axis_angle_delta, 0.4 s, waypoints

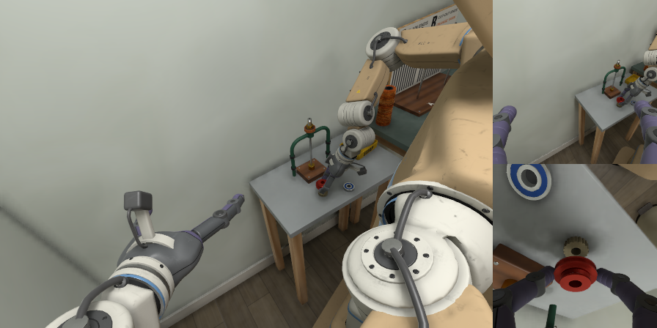R 366 -151 53, 39 15 -91, -35 94 0, 42, tips 0 -29 146, 0 30 146. L 309 331 479, 60 -69 -40, -75 -66 1, 126, tips 0 75 146, 0 -74 147. Base. Camera 29 421 779, 59 -46 -66, -73 -66 -19

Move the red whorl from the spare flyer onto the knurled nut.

right position: -0.1 0.0 -1.2; rotation: 0.25 -0.60 0.76 0.6; gripper: 2.7; thumb: 0.0 1.1 -0.3; index: 0.0 -1.6 -0.4
left position: 0.0 0.0 0.0; rotation: 0.85 -0.52 0.04 0.1
